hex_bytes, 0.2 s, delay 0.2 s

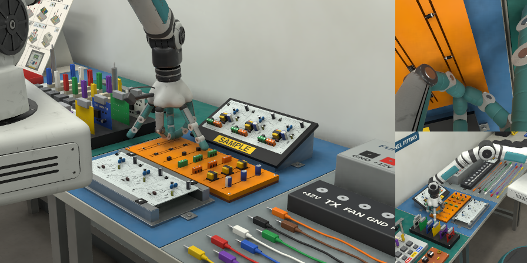R -56 481 1320, 6 100 5, 50 -7 86, 0, tips 0 -6 132, 102 -33 139, 7 6 133, -6 6 134, -108 -35 134. Base. Camera 488, 0 33 94, 100 -1 0

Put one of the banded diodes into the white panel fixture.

7F57FC7B3800800800FFF80080080081A7F27D5800800800800800800800800800800800800
